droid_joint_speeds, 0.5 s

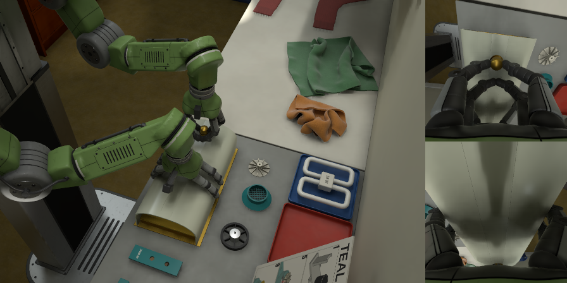R joints -32 -19 35 90 54 -124 -102, 362 32 825, 0 21 -98, -100 0 0, 126, tips 19 -85 139, 18 84 140, -18 83 141, -18 -83 140. L joints -11 -39 62 90 121 147 -43, 362 144 887, 0 0 -100, 100 9 0, 15, tips 18 16 146, 18 -15 146, -18 -5 143, -18 5 143. Torso joints 741. Base. Camera 612 -515 1704, -20 60 -77, 94 34 2

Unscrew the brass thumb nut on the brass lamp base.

[0.00, 0.01, -0.02, 0.00, -0.02, 0.03, -0.02, 0.00, -0.001, -0.002, 0.000, 0.000, 0.000, 0.000, 0.000, -0.002, 0.000, 0.000, 0.002, 0.000, 0.09, 0.20, -0.19, 0.03, -0.11, 0.12, 1.94, 0.99, 0.000, 0.012, 0.007, 0.000, -0.015, 0.009, 0.000, -0.015, 0.010, 0.000, 0.015, 0.010, 0.006, 0.000, 0.000, 0.000]
